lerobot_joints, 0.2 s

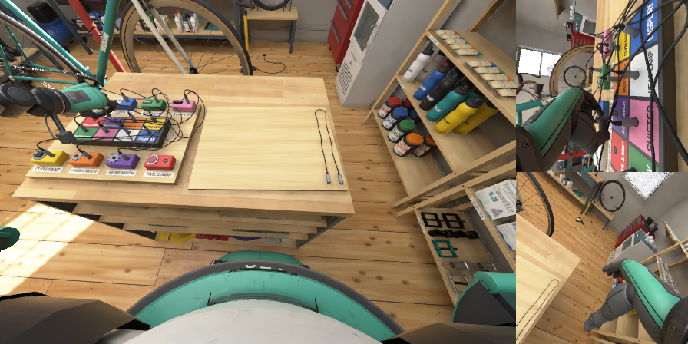R joints 108 50 -59 81 -108 98 -155, 572 -300 426, 0 0 -100, 100 0 0, 96, tips 15 -12 123, 21 106 124, 4 106 125, -13 107 122, -28 104 102. L joints 63 83 -73 81 113 -23 -77, 569 541 71, 45 37 -81, -70 71 -7, 1, tips 18 -34 106, 19 -55 108, 6 -45 62, -10 -43 56, -22 -42 51. Torso joints 252. Base. Head 3 53. Camera 122 4 468, 51 3 -86, 5 -100 -1
{"right_j1.pos": 108.1, "right_j2.pos": 49.7, "right_j3.pos": -58.7, "right_j4.pos": 80.5, "right_j5.pos": -108.1, "right_j6.pos": 98.0, "right_j7.pos": -155.1, "right_grip.pos": 100, "right_thumb_x.pos": 14.9, "right_thumb_y.pos": -12.0, "right_thumb_z.pos": 123.1, "right_index_x.pos": 21.1, "right_index_y.pos": 105.6, "right_index_z.pos": 124.2, "right_middle_x.pos": 3.9, "right_middle_y.pos": 106.3, "right_middle_z.pos": 125.3, "right_ring_x.pos": -12.5, "right_ring_y.pos": 106.7, "right_ring_z.pos": 121.6, "right_little_x.pos": -28.1, "right_little_y.pos": 104.4, "right_little_z.pos": 102.2, "left_j1.pos": 63.4, "left_j2.pos": 83.0, "left_j3.pos": -72.8, "left_j4.pos": 80.7, "left_j5.pos": 113.3, "left_j6.pos": -23.4, "left_j7.pos": -77.1, "left_grip.pos": 1, "left_thumb_x.pos": 17.5, "left_thumb_y.pos": -34.4, "left_thumb_z.pos": 106.4, "left_index_x.pos": 18.6, "left_index_y.pos": -55.5, "left_index_z.pos": 108.0, "left_middle_x.pos": 6.3, "left_middle_y.pos": -44.9, "left_middle_z.pos": 62.5, "left_ring_x.pos": -10.2, "left_ring_y.pos": -42.9, "left_ring_z.pos": 55.8, "left_little_x.pos": -22.2, "left_little_y.pos": -41.6, "left_little_z.pos": 50.6, "t1.pos": 251.8, "forward.pos": 0.0, "left.pos": 0.0, "turn_left.pos": 0.0, "pan.pos": 2.9, "tilt.pos": 52.7}

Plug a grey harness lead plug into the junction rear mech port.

{"right_j1.pos": 108.1, "right_j2.pos": 49.8, "right_j3.pos": -58.7, "right_j4.pos": 80.6, "right_j5.pos": -108.0, "right_j6.pos": 98.0, "right_j7.pos": -155.1, "right_grip.pos": 100, "right_thumb_x.pos": 14.9, "right_thumb_y.pos": -12.0, "right_thumb_z.pos": 123.1, "right_index_x.pos": 21.1, "right_index_y.pos": 105.6, "right_index_z.pos": 124.2, "right_middle_x.pos": 3.9, "right_middle_y.pos": 106.3, "right_middle_z.pos": 125.3, "right_ring_x.pos": -12.6, "right_ring_y.pos": 106.7, "right_ring_z.pos": 121.6, "right_little_x.pos": -28.2, "right_little_y.pos": 104.3, "right_little_z.pos": 102.2, "left_j1.pos": 62.9, "left_j2.pos": 81.2, "left_j3.pos": -72.5, "left_j4.pos": 78.5, "left_j5.pos": 114.3, "left_j6.pos": -23.3, "left_j7.pos": -78.9, "left_grip.pos": 0, "left_thumb_x.pos": 18.2, "left_thumb_y.pos": -41.0, "left_thumb_z.pos": 103.6, "left_index_x.pos": 20.1, "left_index_y.pos": -48.8, "left_index_z.pos": 104.6, "left_middle_x.pos": 6.3, "left_middle_y.pos": -45.5, "left_middle_z.pos": 63.1, "left_ring_x.pos": -10.2, "left_ring_y.pos": -42.7, "left_ring_z.pos": 56.4, "left_little_x.pos": -21.4, "left_little_y.pos": -41.6, "left_little_z.pos": 51.3, "t1.pos": 251.9, "forward.pos": 0.1, "left.pos": 0.0, "turn_left.pos": 0.0, "pan.pos": 2.9, "tilt.pos": 52.7}
